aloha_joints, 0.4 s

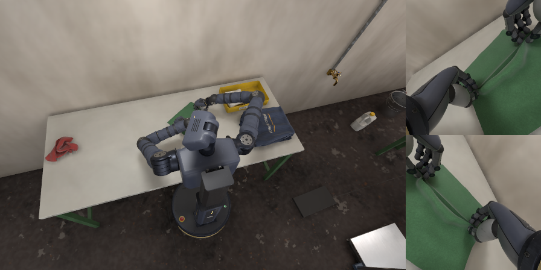R joints 95 38 -123 94 81 -21 15, 578 -117 828, 2 3 -100, 67 74 4, 5, tips 16 41 122, 21 60 125, 4 61 125, -13 57 122, -27 60 109. L joints 50 20 -75 113 14 -109 93, 472 40 829, 4 2 -100, -94 -34 -4, 3, tips 16 -42 122, 20 -60 125, 4 -60 124, -13 -56 122, -27 -59 109. Torso joints 661. Base. Camera -368 184 2170, 47 -18 -87, -28 -96 5
[0.874, 0.342, -1.316, 1.974, 0.251, -1.906, 1.620, 0.03, 0.016, -0.042, 0.122, 0.020, -0.060, 0.125, 0.004, -0.060, 0.124, -0.013, -0.056, 0.122, -0.027, -0.059, 0.109, 1.656, 0.666, -2.145, 1.639, 1.418, -0.371, 0.267, 0.05, 0.016, 0.041, 0.122, 0.021, 0.060, 0.125, 0.004, 0.061, 0.125, -0.013, 0.057, 0.122, -0.027, 0.060, 0.109, 0.661, 0.000, 0.000, 0.000]

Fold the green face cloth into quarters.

[0.881, 0.337, -1.312, 1.973, 0.259, -1.917, 1.611, 0.00, 0.017, -0.052, 0.118, 0.020, -0.052, 0.123, 0.004, -0.058, 0.123, -0.013, -0.055, 0.122, -0.028, -0.057, 0.109, 1.664, 0.668, -2.143, 1.644, 1.430, -0.380, 0.255, 0.00, 0.016, 0.052, 0.118, 0.021, 0.052, 0.122, 0.004, 0.058, 0.123, -0.013, 0.056, 0.122, -0.027, 0.059, 0.109, 0.661, 0.000, 0.000, 0.000]
